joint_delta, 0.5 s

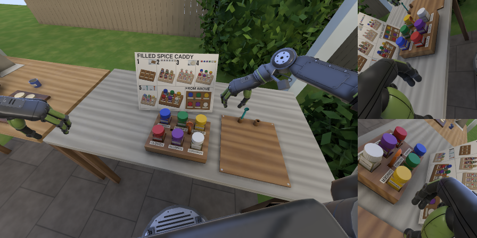R joints 91 70 -93 90 122 -66 -56, 471 -322 156, -3 2 -100, 36 93 1, 43, tips 15 18 124, 23 75 126, 6 75 125, -10 40 67, -21 39 59. L joints 76 76 -64 98 120 -83 -57, 412 332 211, -1 0 -100, -17 99 0, 61, tips 15 -9 125, 24 -85 126, 6 -85 125, -10 -40 66, -21 -39 60. Torso joints 450. Base. Head -11 50. Camera 98 -14 567, 63 -12 -77, -19 -98 0

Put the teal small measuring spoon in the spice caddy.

R481492498311551412315499t500500500m500500500r500501501l501500499 L498500503500499499501501t500500500i500500500m500499500r500500500l500500500 B500500500 E501500
